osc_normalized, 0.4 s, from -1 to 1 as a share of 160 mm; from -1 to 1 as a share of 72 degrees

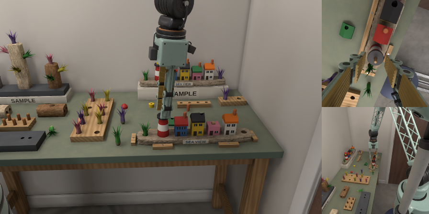R 650 -60 134, -7 5 -100, -59 -80 0, 51. Base. Camera 55 -567 544, 67 58 -46, 66 -76 -1

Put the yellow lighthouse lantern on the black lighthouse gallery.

[0.154, 0.198, 0.290, -0.007, -0.008, 0.000, 0.43, 0.000, 0.000, 0.000]
